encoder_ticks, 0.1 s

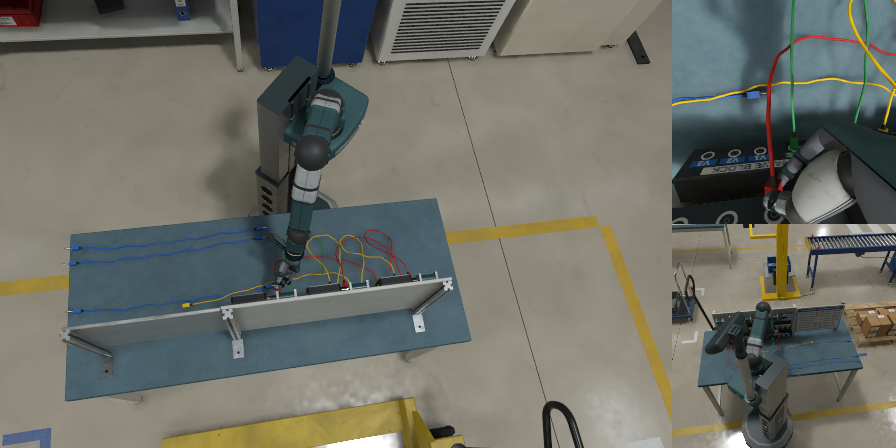R joints 69 52 117 -21 -151, 232 -518 1077, 5 -92 -38, 27 38 -88, 0, tips 16 36 124, 16 58 125, 7 45 63. Torso joints 936. Base. Camera 479 -889 2802, -11 37 -92, 84 54 11
2828,2635,3374,1806,332,0,16,36,124,16,58,125,7,45,63,936,0,0,2048

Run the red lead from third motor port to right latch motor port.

2824,2642,3348,1828,324,0,21,68,107,22,28,109,7,45,63,936,0,0,2048
